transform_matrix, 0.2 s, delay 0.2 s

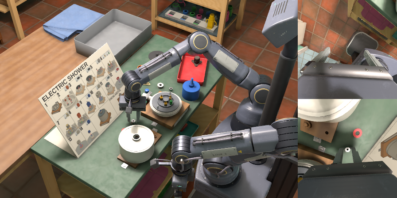R 496 125 29, 0 0 -100, 86 51 0, 28. L 130 371 112, 0 0 -100, 42 -91 0, 110. Base. Camera -177 1031 1277, 39 -59 -71, -84 -55 0
right matrix: -0.507 0.862 0.003 0.496 0.862 0.507 -0.002 0.125 -0.003 0.002 -1.000 0.029; gripper: 0.028
left matrix: 0.907 0.421 -0.002 0.130 0.421 -0.907 -0.002 0.371 -0.002 0.001 -1.000 0.112; gripper: 0.110
base: 0.000 0.000 0.000

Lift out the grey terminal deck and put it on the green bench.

right matrix: -0.406 0.914 0.001 0.480 0.914 0.406 -0.003 0.098 -0.003 0.000 -1.000 0.102; gripper: 0.090
left matrix: 0.907 0.421 -0.001 0.130 0.421 -0.907 -0.001 0.371 -0.002 0.001 -1.000 0.112
base: 0.000 0.000 0.001
